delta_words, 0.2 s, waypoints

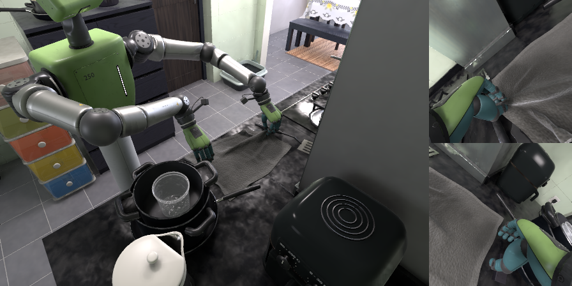R -64 709 674, -1 100 0, 64 0 -77, 56, tips 15 11 124, 21 83 126, 4 82 125, -12 83 122, -28 85 110. L 229 767 875, 1 100 -1, -65 1 76, 1, tips 16 -36 125, 23 -52 126, 4 -51 125, -13 -47 122, -28 -49 110. Camera 1659, -2 69 72, 100 3 0

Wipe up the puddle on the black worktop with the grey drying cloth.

R right 21 down 34 near 9 tipaway 0t500500500i500500500m500500500r500500500l500500499 L right 0 tipaway 0 close 1t503467484i496518491m500508496r500500500l500500500
